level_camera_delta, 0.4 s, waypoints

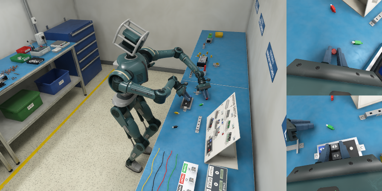R 313 1044 1363, 63 74 -24, -35 0 -94, 31. L 476 1079 1411, 21 70 -68, -95 0 -30, 17. Base. Camera 1101, -4 59 81, 100 6 0

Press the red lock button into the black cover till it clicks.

R493463464500492500500 L498475499500500500483 B500500500
